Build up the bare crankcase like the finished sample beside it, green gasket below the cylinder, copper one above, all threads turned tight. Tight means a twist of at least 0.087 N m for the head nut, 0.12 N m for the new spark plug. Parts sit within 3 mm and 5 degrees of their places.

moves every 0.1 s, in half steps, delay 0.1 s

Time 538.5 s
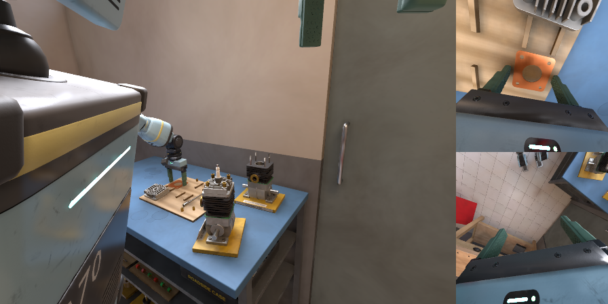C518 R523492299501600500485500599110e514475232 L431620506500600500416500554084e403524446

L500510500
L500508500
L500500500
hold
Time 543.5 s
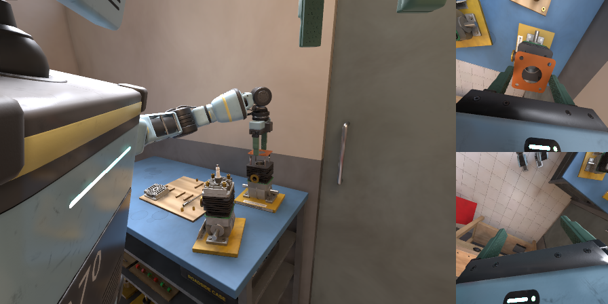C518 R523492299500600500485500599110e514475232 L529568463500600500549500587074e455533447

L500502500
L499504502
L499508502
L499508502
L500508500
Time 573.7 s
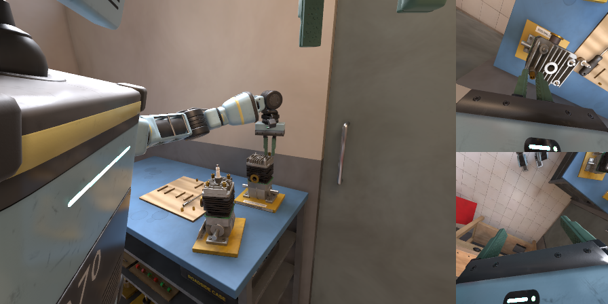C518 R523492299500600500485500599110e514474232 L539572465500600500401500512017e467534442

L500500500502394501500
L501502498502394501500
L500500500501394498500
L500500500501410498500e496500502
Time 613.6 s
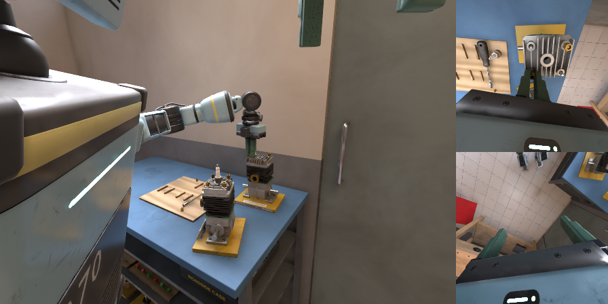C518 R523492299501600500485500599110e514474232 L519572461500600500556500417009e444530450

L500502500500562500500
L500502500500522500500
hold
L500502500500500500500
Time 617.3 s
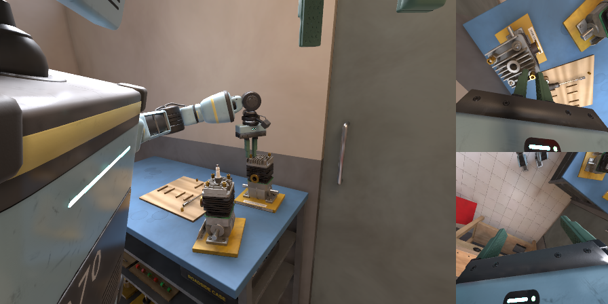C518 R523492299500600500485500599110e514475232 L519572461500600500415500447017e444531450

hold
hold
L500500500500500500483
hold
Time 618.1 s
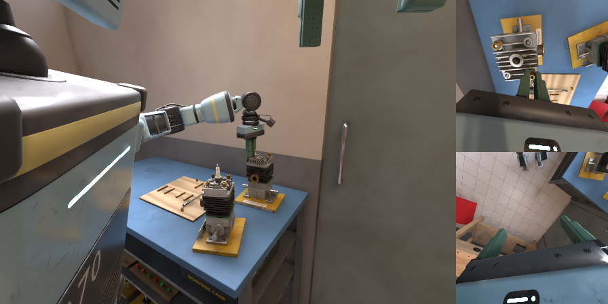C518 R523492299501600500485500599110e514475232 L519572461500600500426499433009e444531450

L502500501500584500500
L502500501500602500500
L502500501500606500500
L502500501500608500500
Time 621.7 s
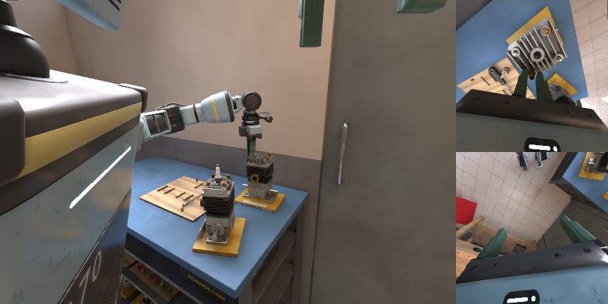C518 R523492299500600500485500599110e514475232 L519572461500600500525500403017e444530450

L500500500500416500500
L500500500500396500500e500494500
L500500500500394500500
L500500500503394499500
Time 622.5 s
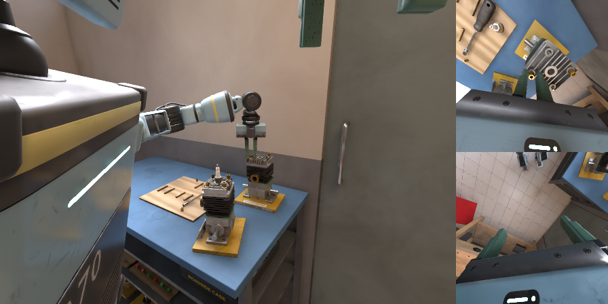C518 R523492299500600500485500599110e514475232 L519572461500600500599500511017e444531450

L500500500500394500500
L500500500500394500500
L500500500502394501500e500494500
L500500500502394501500
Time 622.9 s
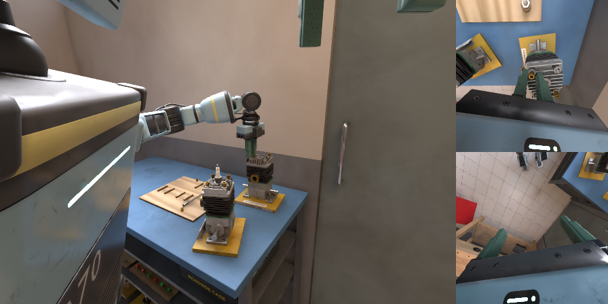C518 R523492299500600500485500599110e514474232 L519572461500600500561500579017e444530450

L500498500500394500500
L500500500500392500500
L500500500501392498500
L500500500501394498500
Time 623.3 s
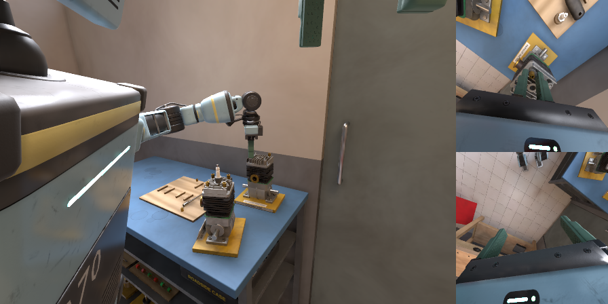C518 R523492299500600500485500599110e514474232 L519572461500600500495500600017e444531450

L500500500500394500500
L500500500500394500500
L500500500500394500500
L500500500500392500500e497492501
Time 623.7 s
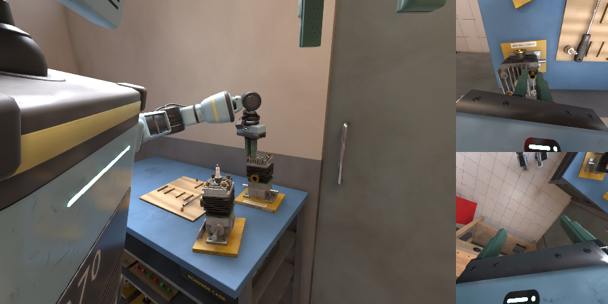C518 R523492299500600500485500599110e514474232 L519572461500600500418500558017e444531450

L500500500502394501500
L500498500503394499500
L500500500501394498500
L500500500500392500500
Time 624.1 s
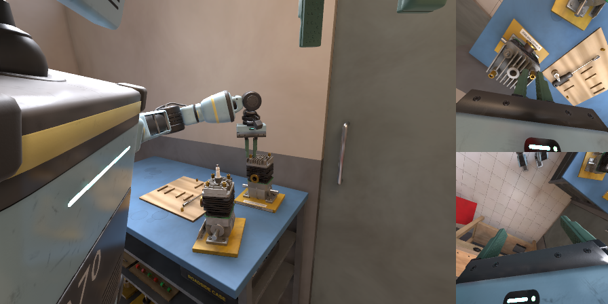C518 R523492299500600500485500599110e514475232 L519572461500600500402500481017e444531450

L500500500500400500500
L500500500500438500500
L500500500500478500500
L500500500
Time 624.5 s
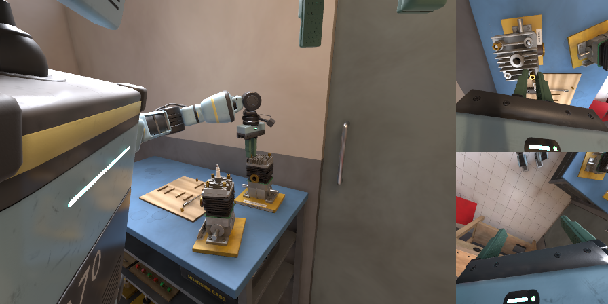C518 R523492299500600500485500599110e514474232 L519572461500600500428500431017e444531450

L500500500500500500483
hold
L500502500
hold
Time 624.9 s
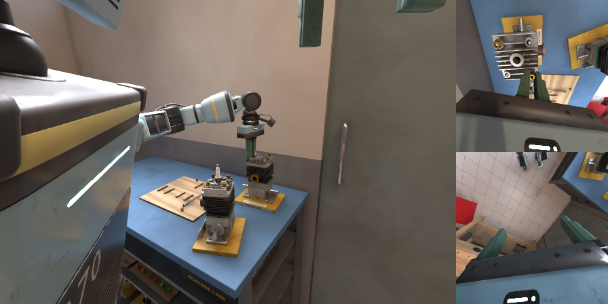C518 R523492299501600500485500599110e514474232 L519572461500600500428500430009e444531450

L502502501500508500500
L502502501500546500500
L502502501500586500500
L502502501500602500500
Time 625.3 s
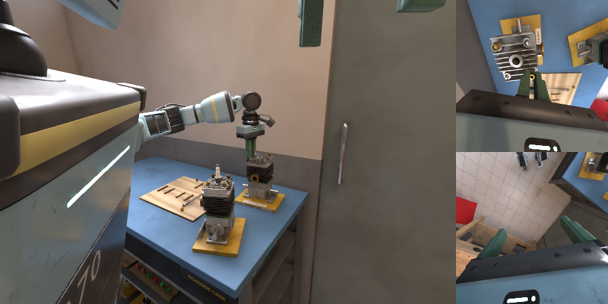C518 R523492299501600500485500599110e514475232 L519572461500600500414500448009e444531450

L501502503500606500500
L501502503500608500500
L502502501497608501500e500494500
L502502501499608502500
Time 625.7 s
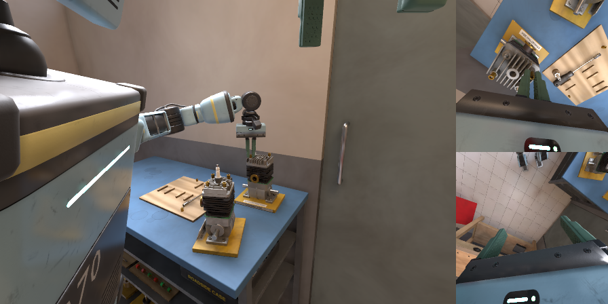C518 R523492299501600500485500599110e514474232 L519572461500600500403500525009e444531450

L502502501500606500500
L502502501500608500500
L502502501500608500500
L502502501500608500500
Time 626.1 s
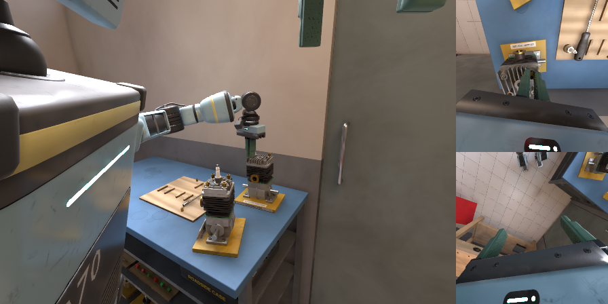C518 R523492299501600500485500599110e514474232 L519572461500600500442500582009e444531450

L502502501499606502500
L502502501499606502500
L502502501498608499500
L503502499498608499500e502494501
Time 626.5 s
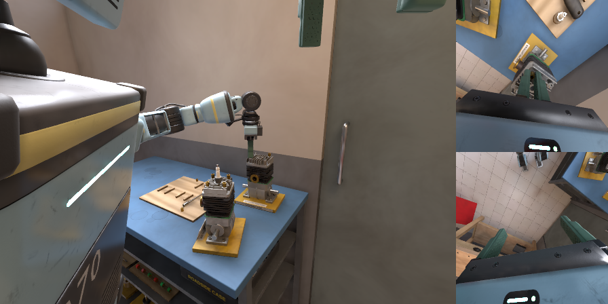C518 R523492299501600500485500599110e514474232 L519572461500600500528500596009e444531450

L503502499500606500500
L503502499500606500500
L503502499499606502500
L503502499499606502500
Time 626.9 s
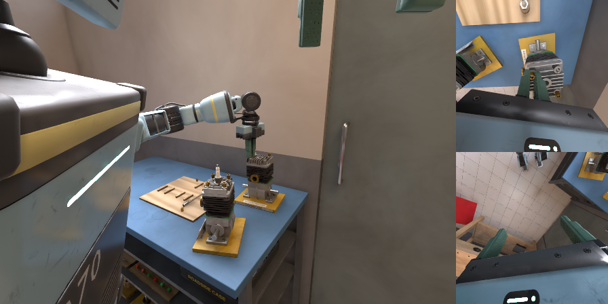C518 R523492299501600500485500599110e514474232 L519572461500600500589500546009e444531450

L503500499498606499500
L503500499498606499500
L503500499500606500500
L501500498500606500500e502494501
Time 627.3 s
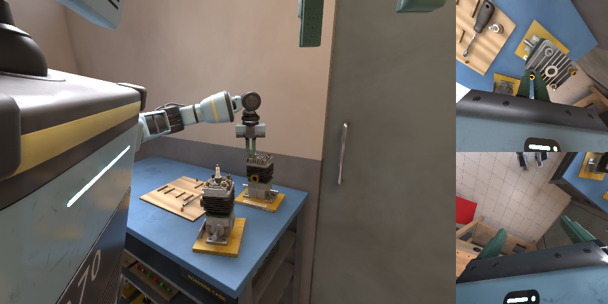C518 R523492299501600500485500599110e514474232 L519572461500600500595500469009e444531450

L500500500499606502500
L500500500499606502500
L500500500499598502500
L500500500500562500500
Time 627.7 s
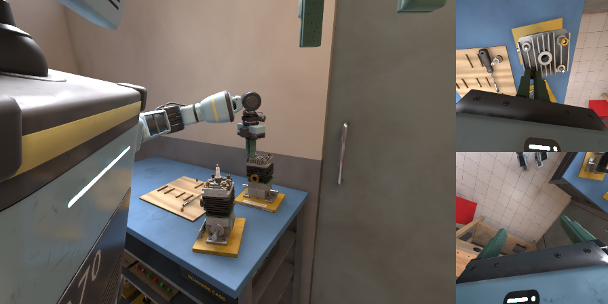C518 R523492299500600500485500599110e514475232 L519572461500600500544500410009e444530450

L500500500500522500500
hold
hold
L500500500500500500510
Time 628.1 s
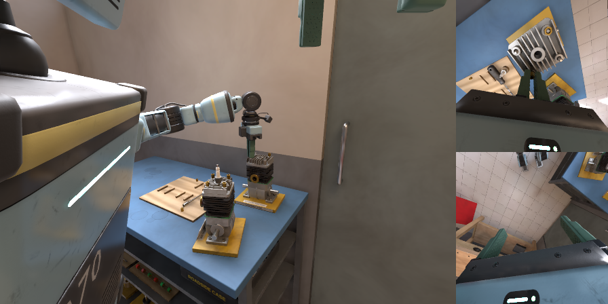C518 R523492299501600500485500599110e514474232 L519572461500600500527500404009e444530450

L500500500500500500508
hold
hold
L500500500500476500500
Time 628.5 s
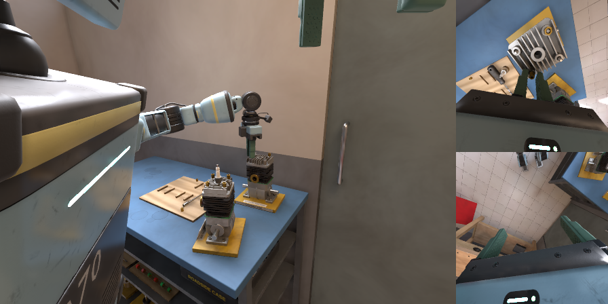C518 R523492299501600500485500599110e514474232 L519572461500600500527500404017e444530450

L500500500500434500500
L500502500500404500500
L500502500500394500500e500496500
L500500500501394498500
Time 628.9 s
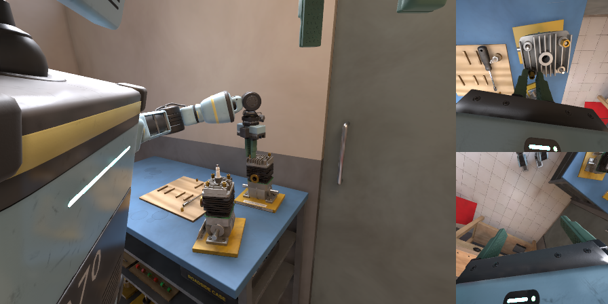C518 R523492299500600500485500599110e514474232 L519572461500600500579500438017e444530450

L500498500503394499500
L500500500502392501500
L500500500500392500500
L500500500500394500500
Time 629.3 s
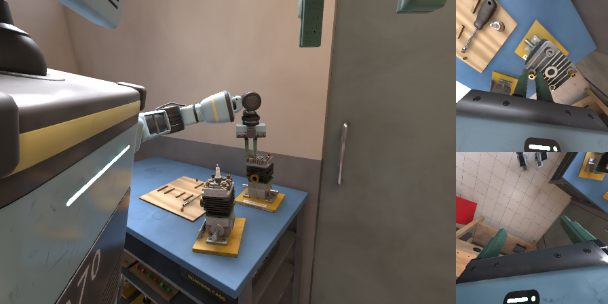C518 R523492299500600500485500599110e514474232 L519572461500600500599500514017e444531450

L500500500500394500500
L500500500500394500500e497494501
L500500500503394499500
L500498500503392499500
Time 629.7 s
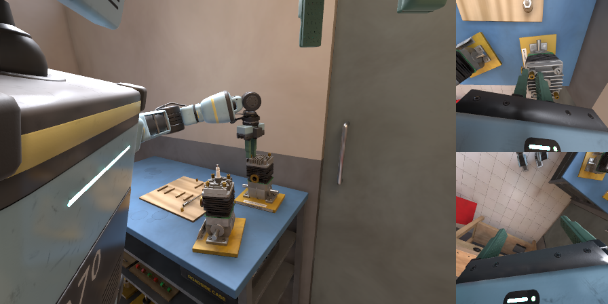C518 R523492299500600500485500599110e514475232 L519572461500600500559500581017e444530450

L500500500500392500500
L500500500500394500500
L500502500500394500500
L500502500501394498500
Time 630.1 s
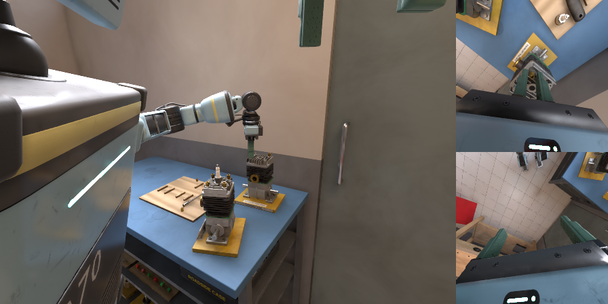C518 R523492299501600500485500599110e514475232 L519572461500600500482500598017e444531450

L500500500501392498500
L500498500500392500500
L500500500500394500500e500496500
L500500500500394500500
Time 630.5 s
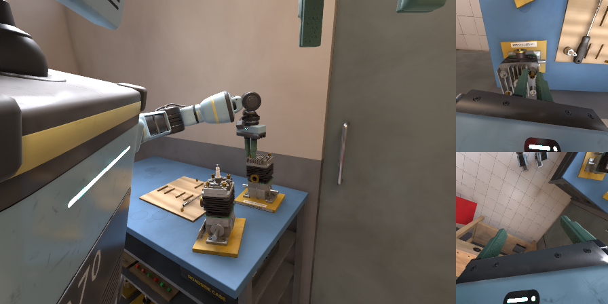C518 R523492299500600500485500599110e514474232 L519572461500600500417500555017e444531450

L500500500500394500500
L500500500500394500500
L500500500503392499500
L500500500503392499500
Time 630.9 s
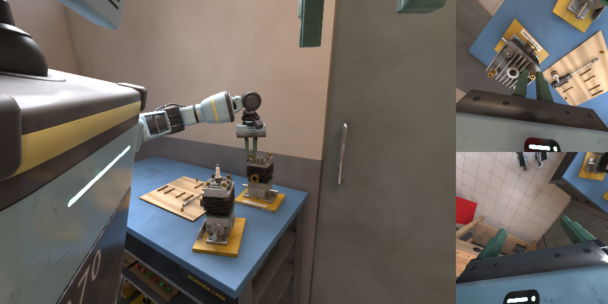C518 R523492299500600500485500599110e514475232 L519572461500600500401500488017e444531450

L500500500500394500500
L500500500500418500500
L500500500500460500500
hold
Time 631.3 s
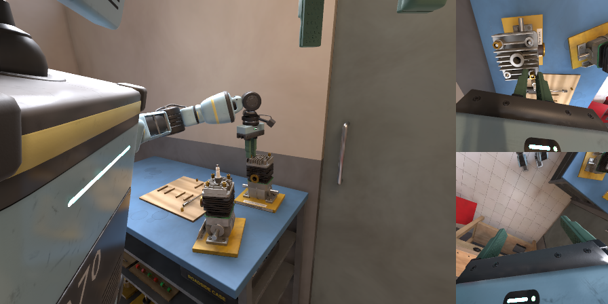C518 R523492299500600500485500599110e514474232 L519572461500600500430500428017e444532449

hold
L500502500500500500483
hold
hold
hold
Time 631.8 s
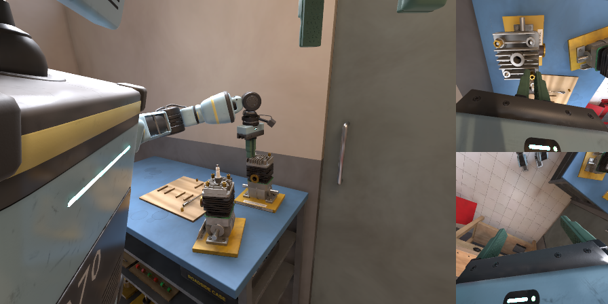C518 R523492299501600500485500599110e514474232 L519572461500600500431500428010e444532449

L502500501500524500500e497492501
L502500501500568500500
L502500501500596500500
L502500501500606500500
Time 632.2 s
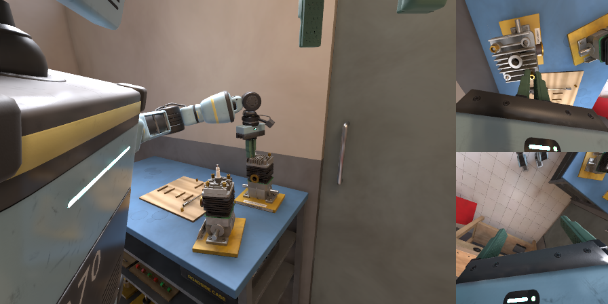C518 R523492299501600500485500599110e514475232 L519572461500600500411500454009e444531450

L502500501498608499500
L502500501497608501500
L502500501499606502500
L502500501500606500500
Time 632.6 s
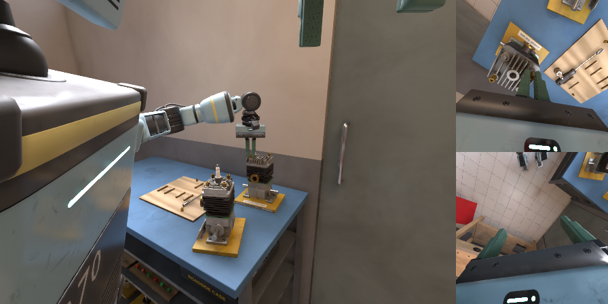C518 R523492299501600500485500599110e514475232 L519572461500600500405500532009e444531450

L502500501500608500500
L502500501500608500500e500494500
L502500501498608499500
L502500501497606501500
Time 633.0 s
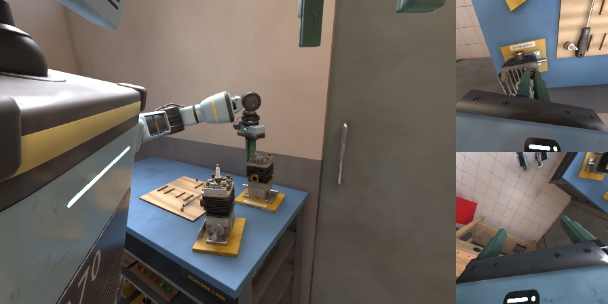C518 R523492299501600500485500599110e514474232 L519572461500600500457500590009e443531450

L502500501500606500500
L502500501500606500500
L502500501500606500500
L502500501500606500500
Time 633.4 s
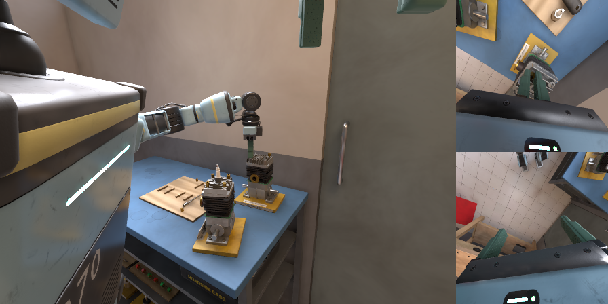C518 R523492299500600500485500599110e514474231 L519572461500600500535500594009e444531450

L502500501500606500500
L502500501500606500500e502496501
L502500501500606500500
L502500501497606501500
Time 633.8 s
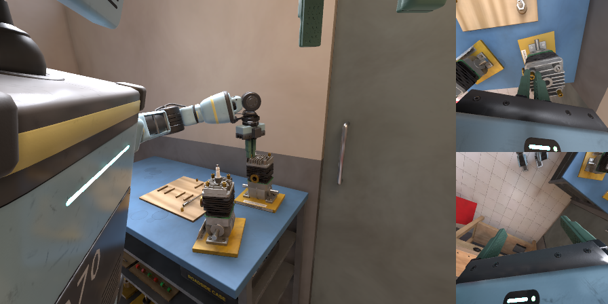C518 R523492299500600500485500599110e514475232 L519572461500600500592500540009e444531450

L502500501497606501500
L502500501500606500500
L502500501500606500500e497494501
L502500501500606500500
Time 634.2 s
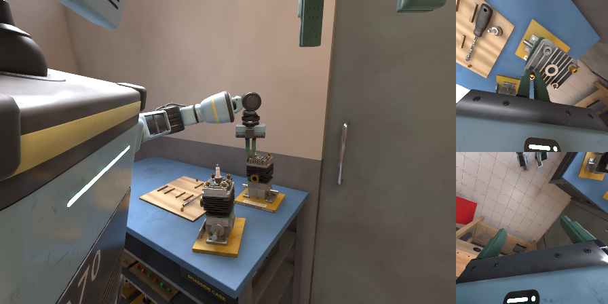C518 R523492299501600500485500599110e514475232 L519572461500600500593500462009e444530450

L502500501498606499500
L502500501498606499500
L502500501500582500500
L502500501500538500500
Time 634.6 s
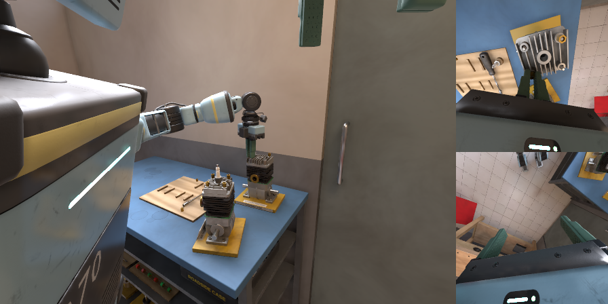C518 R523492299501600500485500599110e514475232 L519572461500600500539500408009e444530450

L502500501500510500500
hold
hold
L502500501500498500510
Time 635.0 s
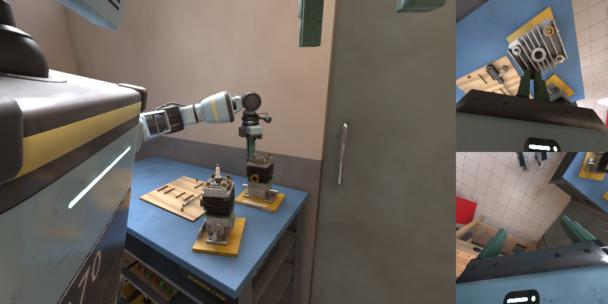C518 R523492299501600500485500599110e514475232 L519572461500600500529500404009e444530450

L502500501500498500508
hold
hold
L498500499500476500500
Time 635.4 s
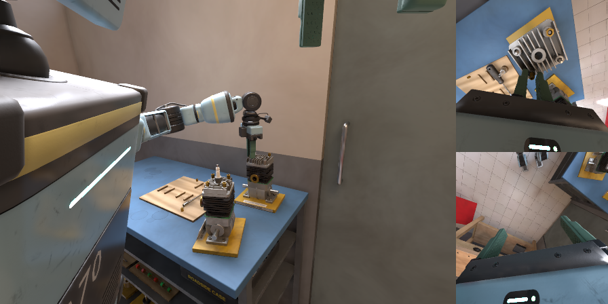C518 R523492299500600500485500599110e514475232 L519572461500600500530500405017e444530450

L498500499500432500500
L500500500501404498500
L500500500503394499500
L500500500502392501500e500494500
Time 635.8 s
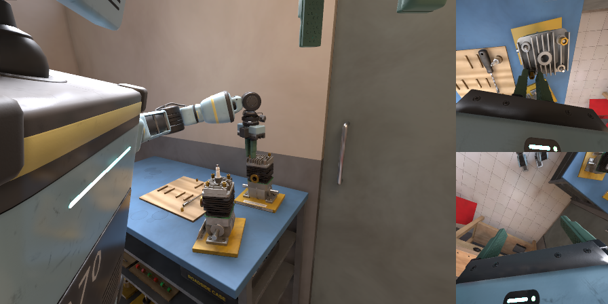C518 R523492299500600500485500599110e514475232 L519572461500600500574500433017e444531450

L500500500500394500500
L500498500500394500500
L500500500500394500500
L500500500500394500500
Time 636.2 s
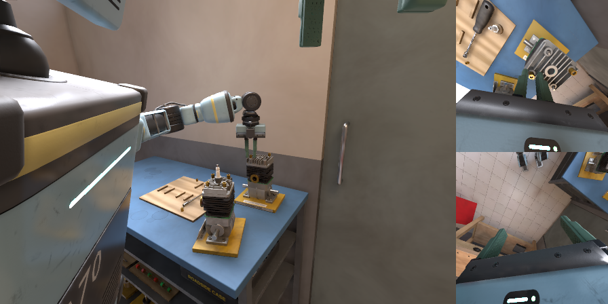C518 R523492299501600500485500599110e514475232 L519572461500600500600500507017e444530450

L500502500500392500500
L500500500503392499500
L500500500502394501500
L500500500500394500500
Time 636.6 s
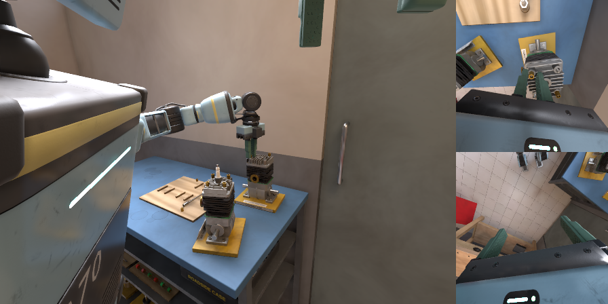C518 R523492299500600500485500599110e514475232 L519572461500600500564500577017e444531450

L500500500501394498500e497494501
L500500500501394498500
L500498500500394500500
L500502500500394500500
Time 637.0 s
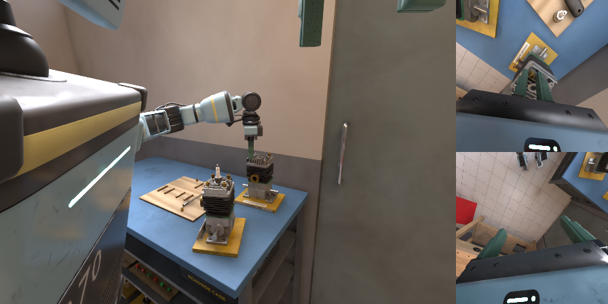C518 R523492299501600500485500599110e514475232 L519572461500600500489500599017e444531450

L500500500500392500500
L500500500500392500500
L500500500500394500500
L500500500502394501500
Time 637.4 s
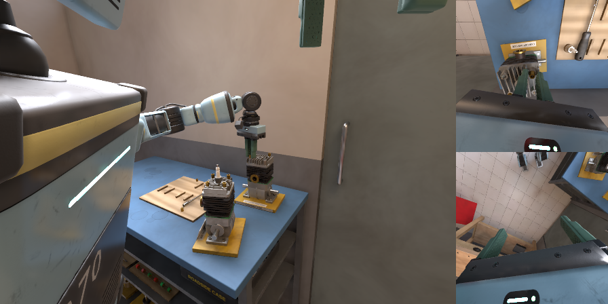C518 R523492299500600500485500599110e514475232 L519572461500600500421500561017e444531450

L500500500503394499500e497496501
L500500500501394498500
L500500500500392500500
L500500500500392500500
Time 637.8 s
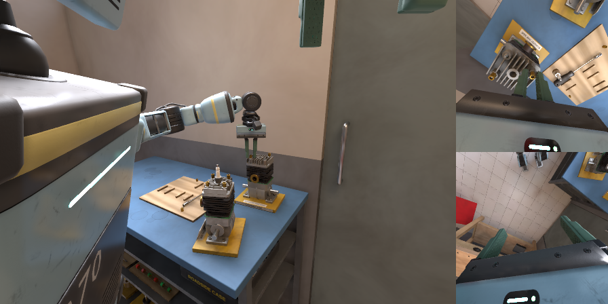C518 R523492299500600500485500599110e514475232 L519572461500600500401500485017e444531450

L500500500501394498500
L500500500501418498500
L500500500500460500500
hold
